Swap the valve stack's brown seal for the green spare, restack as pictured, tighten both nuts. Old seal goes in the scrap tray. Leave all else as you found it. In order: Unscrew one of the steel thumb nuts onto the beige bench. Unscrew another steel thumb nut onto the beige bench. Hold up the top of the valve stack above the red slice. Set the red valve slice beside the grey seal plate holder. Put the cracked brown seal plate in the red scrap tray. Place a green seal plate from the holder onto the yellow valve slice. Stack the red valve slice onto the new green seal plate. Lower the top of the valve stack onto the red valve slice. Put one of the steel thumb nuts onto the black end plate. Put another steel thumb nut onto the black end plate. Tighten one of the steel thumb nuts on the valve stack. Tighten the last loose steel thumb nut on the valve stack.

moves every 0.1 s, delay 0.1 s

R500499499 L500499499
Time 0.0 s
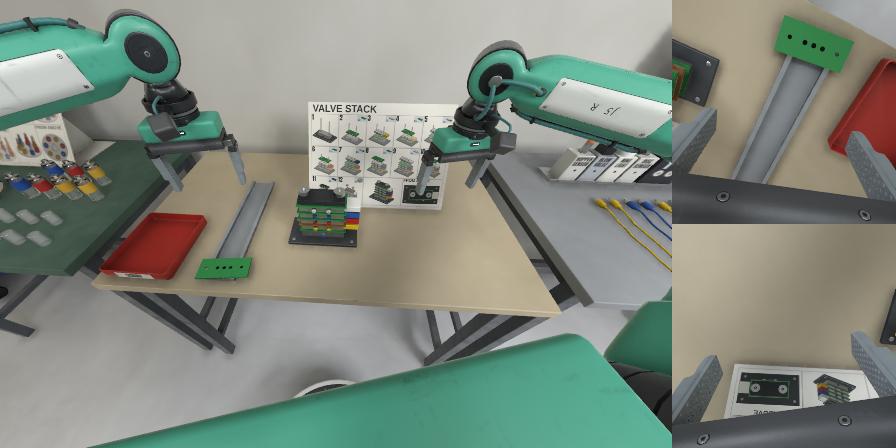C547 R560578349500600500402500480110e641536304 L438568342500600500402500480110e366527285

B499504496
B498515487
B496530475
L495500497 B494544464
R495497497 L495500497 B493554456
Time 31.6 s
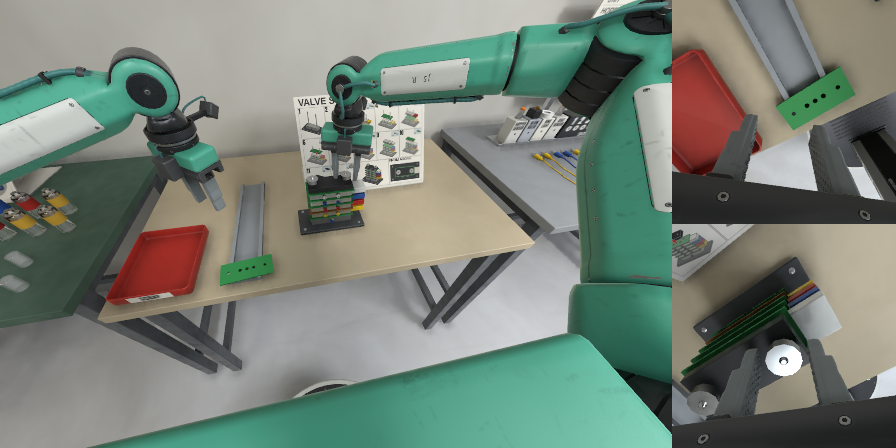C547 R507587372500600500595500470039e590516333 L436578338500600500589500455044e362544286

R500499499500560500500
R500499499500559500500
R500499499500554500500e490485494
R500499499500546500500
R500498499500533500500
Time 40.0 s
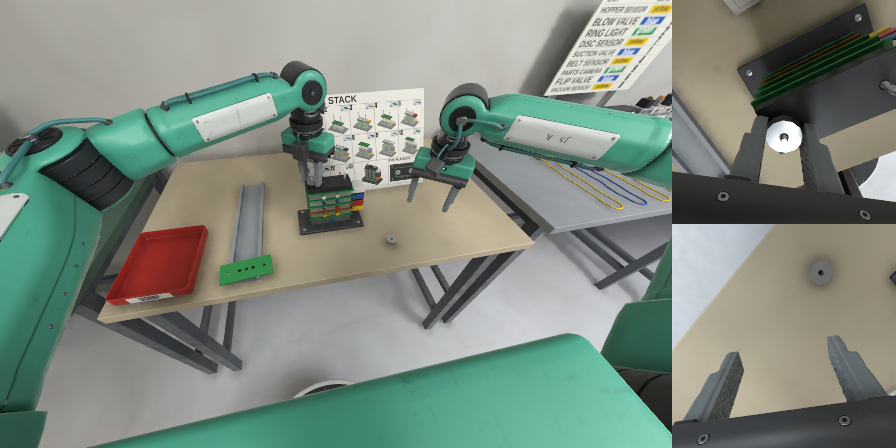C547 R557590353500600500413500549072e638542309 L485587369500600500594500467028e408545317

R518471514500547499500e502493496 L499499499500440500500
R516474513500542499500e500490497 L499499499500440500500
R513478511500536500500 L499499499500439500500
R509485507500525500500 L499499499500439500500e502496500
R505490503500515500500 L498499499500439500500
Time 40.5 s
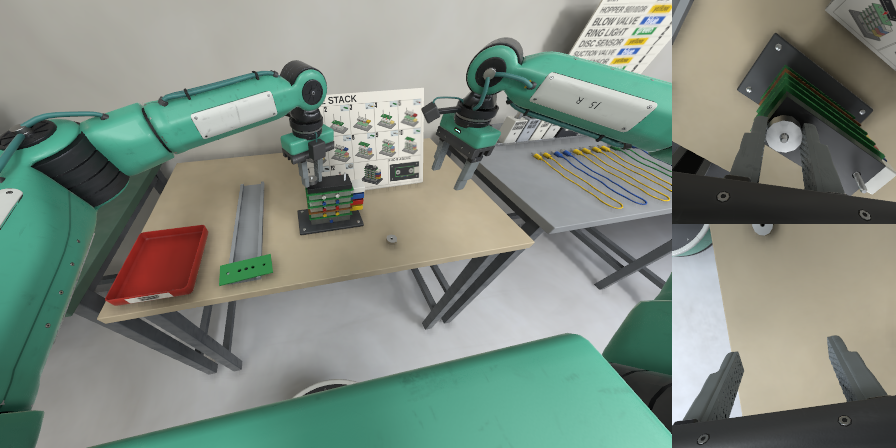C547 R565577360500600500471500596072e639537305 L485587369500600500572500569028e408542317

R502495501500507499500 L498499499500439500500
L498499499500440500500e502495500
L498499499500439500500
L498499499500439500500e502495500
L498499498500440500500
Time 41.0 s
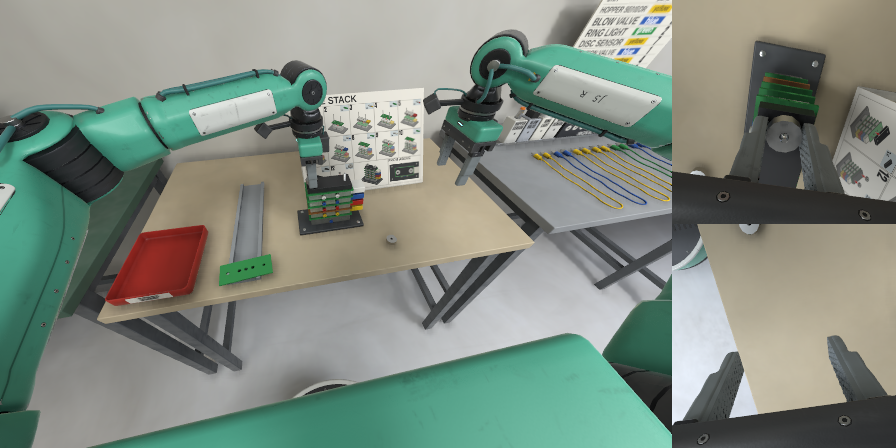C547 R566576361500600500480500598072e639537305 L485587369500600500469500595028e408540316

L498499498500439500500e501494499
L498499498500439500500
L498499498500440500500e502493499
L498499498500440500500
L499499498500440500500e503492499
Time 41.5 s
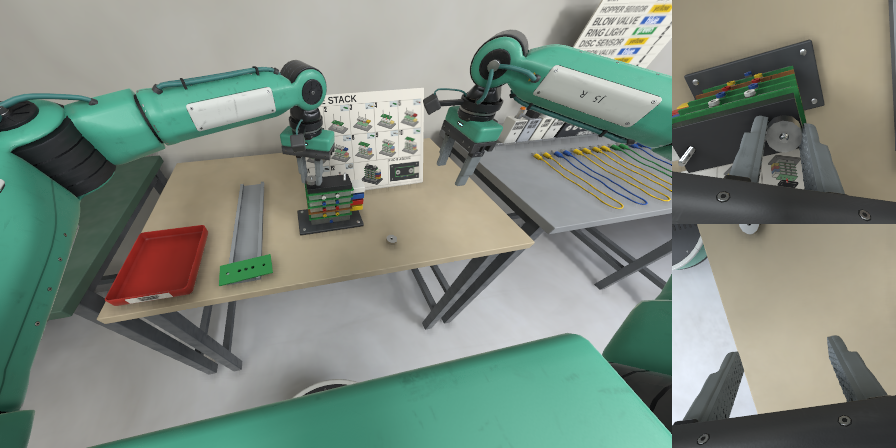C547 R566576361500600500480500598072e639537305 L485587369500600500401500513028e408536316

L499499498500440500500
L499499498500439500500e503492499
L499499498500440500500
L499499498500440500500e504491499
L499499498500439500500
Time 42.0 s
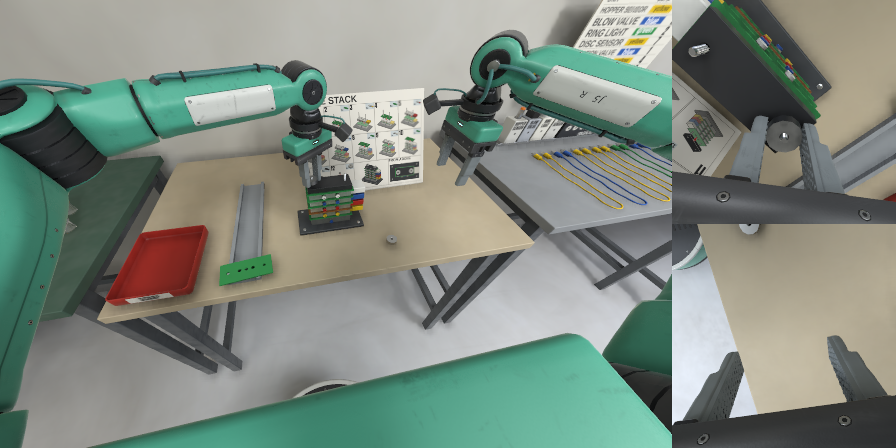C547 R566576361500600500480500598072e639537305 L485587370500600500444500417028e409532315

L499499498500443500500
L499499498500464500500
hold
L499499499500498500500
hold
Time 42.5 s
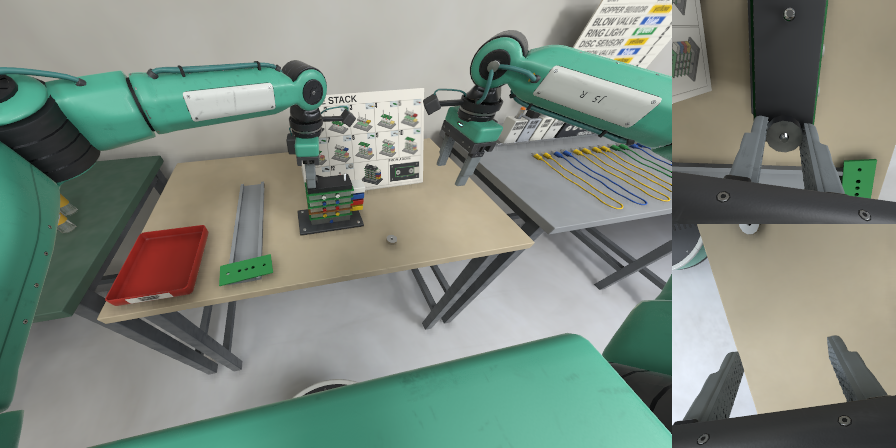C547 R566576361500600500480500598072e639537305 L485587369500600500506500400028e410529314

hold
hold
R498498499
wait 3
L499499499500500500511
hold
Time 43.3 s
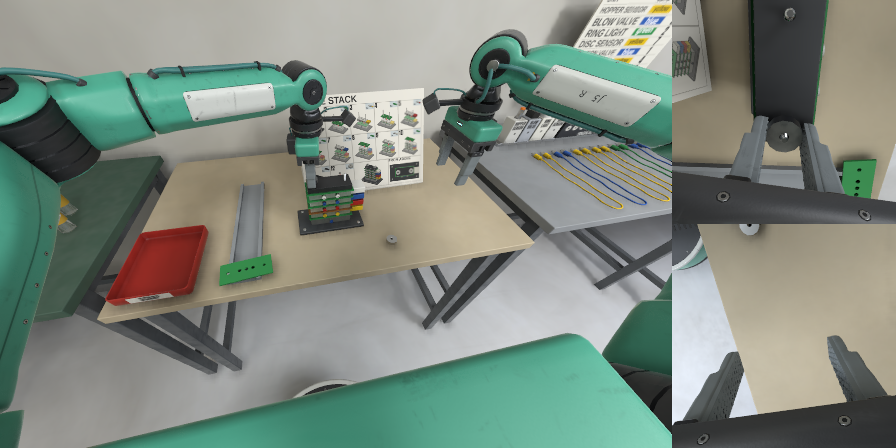C547 R566576361500600500480500598072e639537305 L485587369500600500506500400028e410529314

hold
hold
L499499498500513500500e502501501
L499499498500537500500
L500499498500554500500e501509503
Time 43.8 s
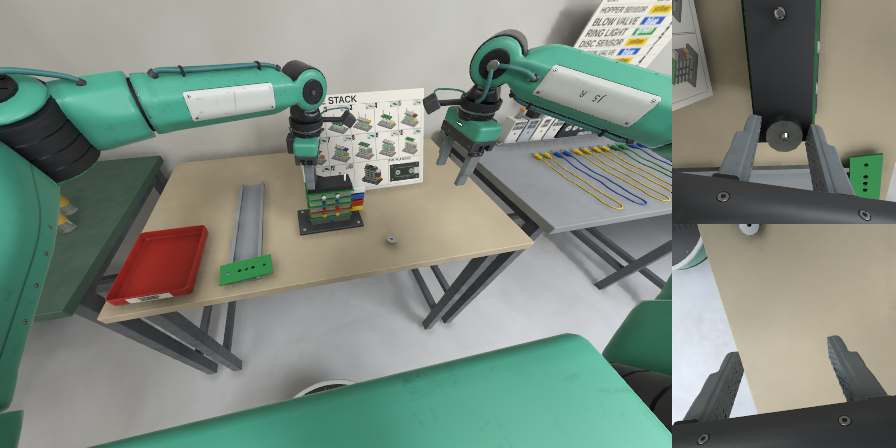C547 R566576361500600500480500598072e639537305 L484587369500600500492500400039e410528314

L500500499500560500500
L500499499500560500500e501510503
L499499499500561500500
L499499498500560500500e500509502
L499499499500560500500
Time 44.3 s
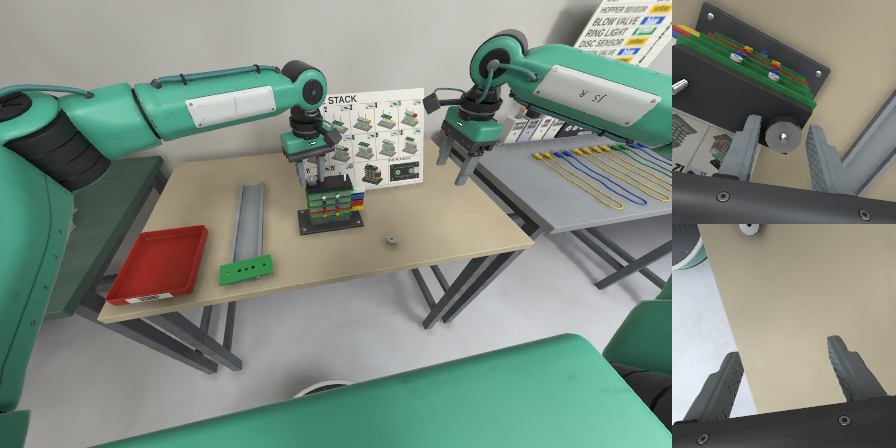C547 R566576361500600500480500598072e639537305 L485587369500600500407500463039e409533315

L499499499500560500500e501507502
L499500499500560500500
L500499499500561500500
L500499498500561500500e501509502
L499499498500560500500
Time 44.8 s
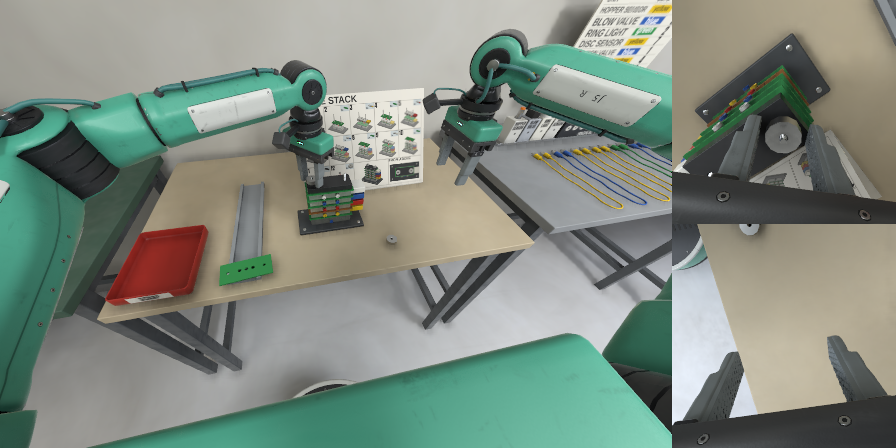C547 R566576361500600500480500598072e639537305 L485587369500600500426500567039e408538316

L499499499500560500500e503504502
L499499499500560500500
L499499499500560500500
L499499498500560500500e502507502
L499499499500560500500
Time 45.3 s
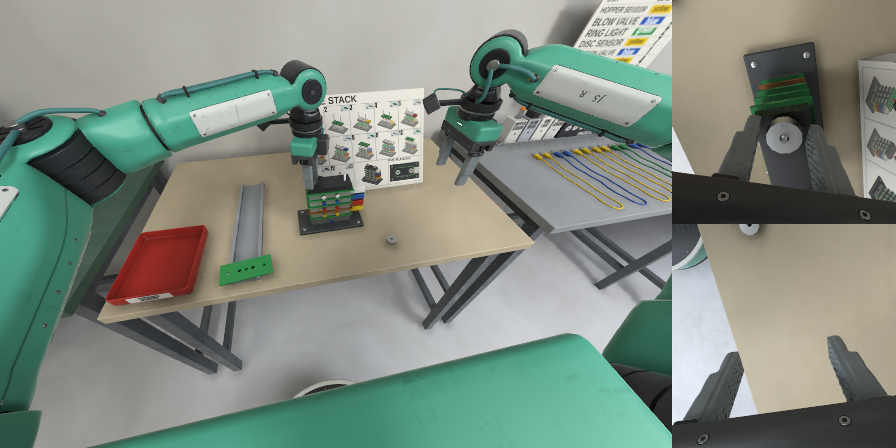C547 R566576361500600500480500598072e639537305 L484587369500600499527501596039e408541317

L500499499501560500500e502503501
L500499499500561500500
L499499499500561500500
L499499499500561500500e501505501
L499499498500557500500
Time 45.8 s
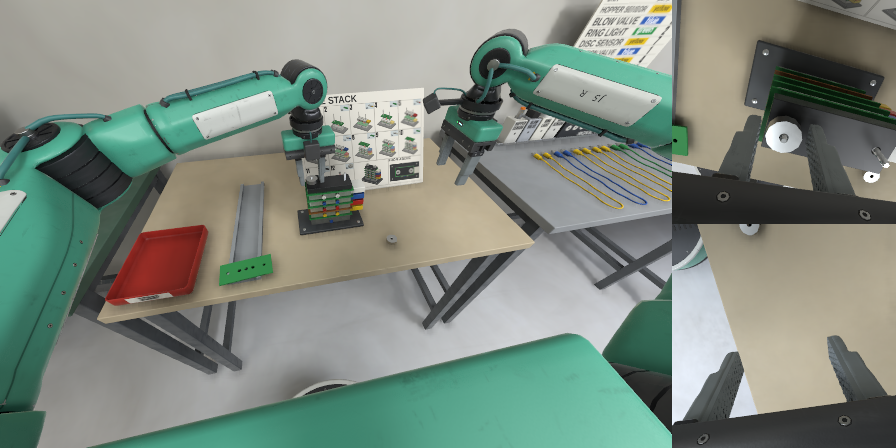C547 R566576361500600500480500598072e639537305 L484587369500600500598500518039e409543317

L499499498500551500500
L500500499500540499500e502502501
L499499499500526500500
L499498499500515500461
hold
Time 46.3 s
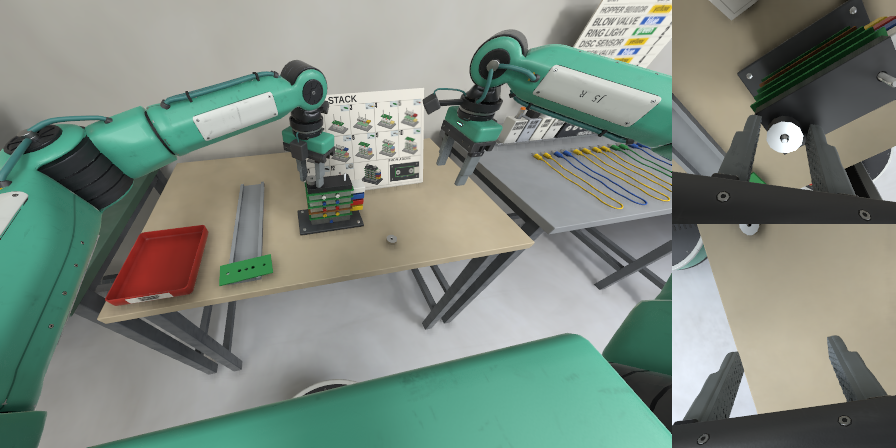C547 R566576361500600500480500598072e639537305 L484587369499600500585500447039e409544317

hold
hold
L499500499501487500500
L499500499501463500500
L499500499500445500500e501499500
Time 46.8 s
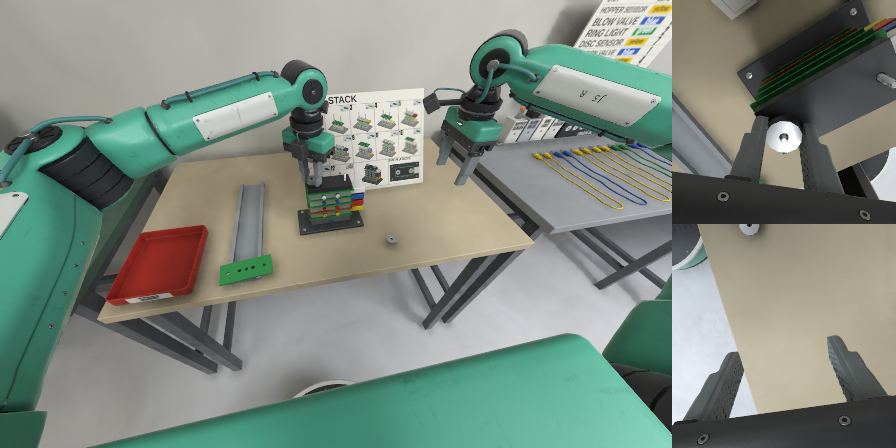C547 R566576361500600500480500598072e639537305 L485587369500600500590500457028e409544317

L499499499500440500500
L499500499500440500500e502495500
L499499499500440500500
L499500499500440500500
L499499499500440500500e500497499
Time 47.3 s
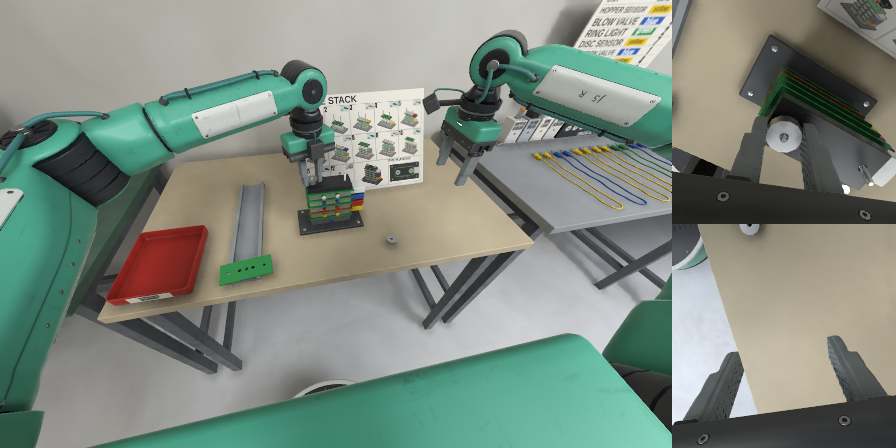C547 R566576361500600500480500598072e639537306 L485587369500600500579500561028e409542317

L499499499500440500500
L499500499500439500500e502495500
L499500499500439500500
L499500499500440500500
L499500498500440500500e502495500
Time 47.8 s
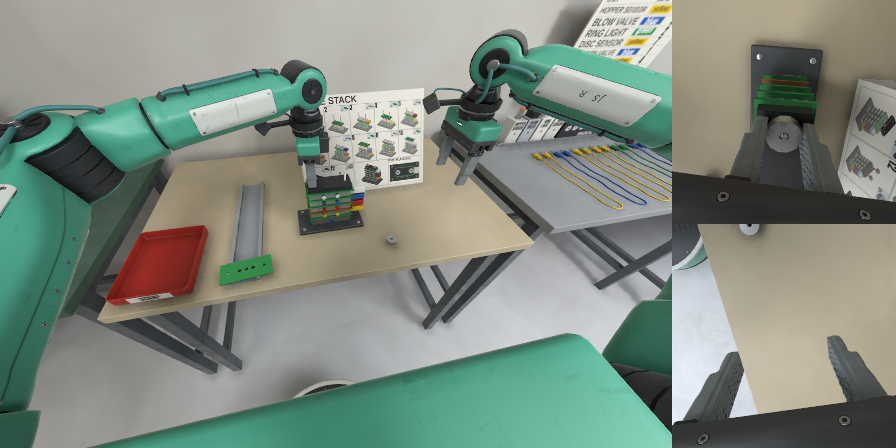C547 R566576361500600500480500598072e639537306 L485587370500600500480500598028e409540317

L499500498500439501500
L499500498500440501500e502493499
L499500498500440500500
L499500498501439500500e502493499
L499500498500440500500
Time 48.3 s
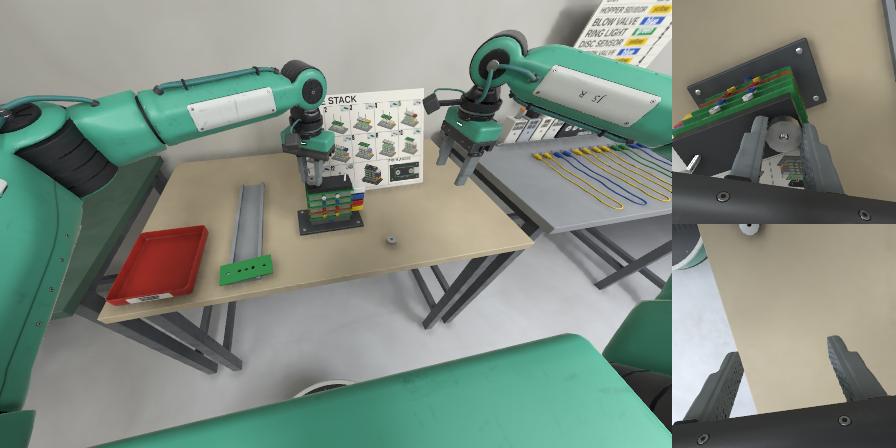C547 R566576361500600500480500598072e639537305 L485587369500600500403500525027e409537316

L499500498500440500500e502493499
L499500498500440500500
L499500498500439500500
L499500498500439500500e504492499
L499500498500440500500
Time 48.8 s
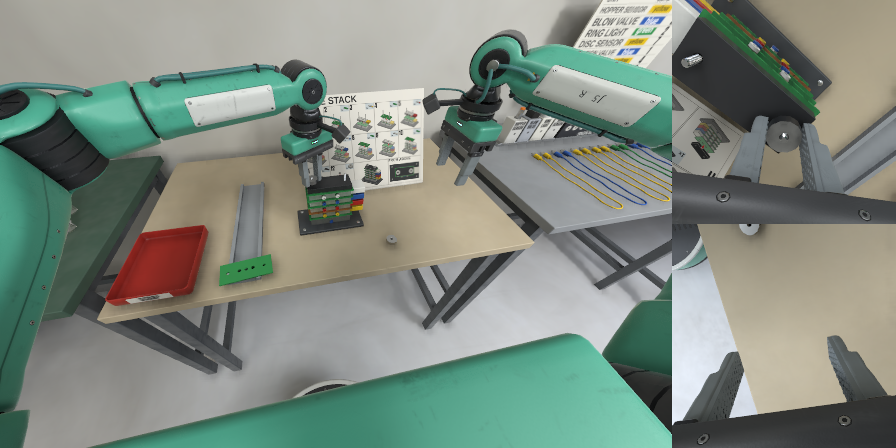C547 R566576361500600500480500598072e639537305 L485587369500600500435500424027e409533315

L499500498500440500500e504491499
L499500499500452500500
L499500499500477500500
hold
hold
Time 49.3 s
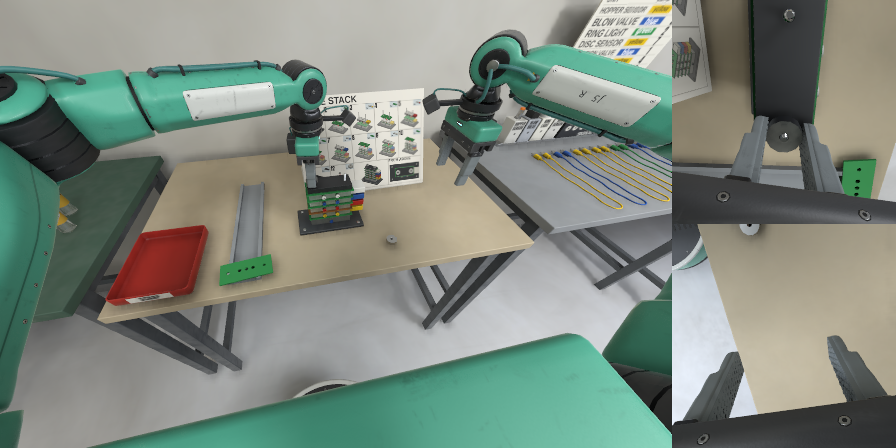C547 R566576361500600500480500598072e639537306 L485587370500600500506500400027e410528314

L498500498500500500512
hold
hold
hold
L500498499500504500500
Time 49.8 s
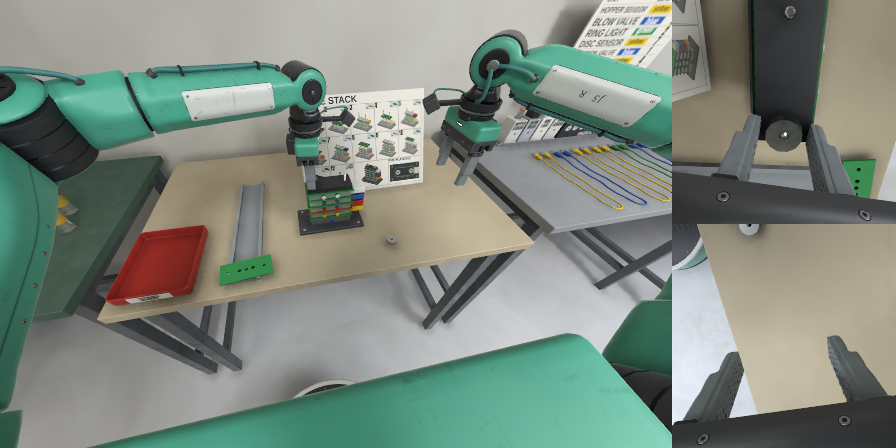C547 R566576361500600500480500598072e639537305 L484587369500600500506500400039e409528314

L500498499500525500500
L500499499500548500500e502508503
L499500499500558500500
L499499499500560500500
L499499499500560500500e501510503
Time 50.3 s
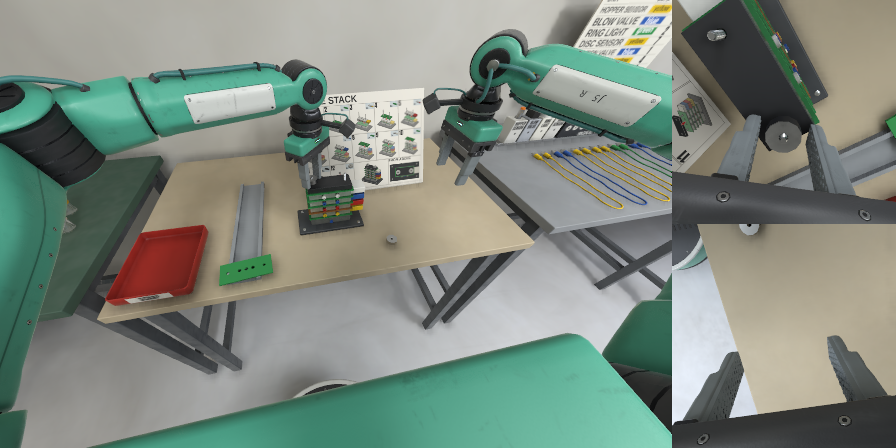C547 R566576361500600500480500598072e639537305 L485587369500600500442500419039e409531315

L499499499500560500500
L500499499500560500500e501508502
L500499498500560500500
L499499498500561500500e501507502
L499499499500561500500
